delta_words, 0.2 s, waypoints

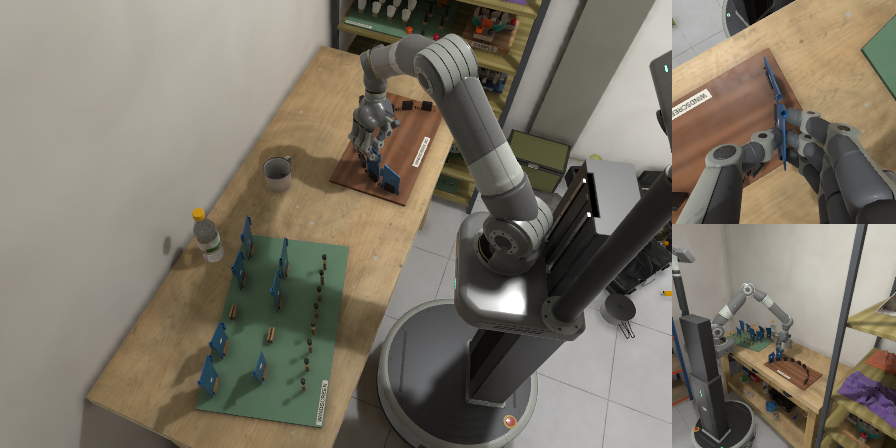R 107 1194 1064, -1 98 -21, -82 -13 -56, 0, tips 0 -12 175, 30 8 178, 0 8 177, -30 11 178. Base. Camera 1338, 0 83 55, 100 0 0

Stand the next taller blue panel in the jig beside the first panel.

R right 1 down 9 tipaway 0t500515492i500488495m500495497r500489496 B500500500
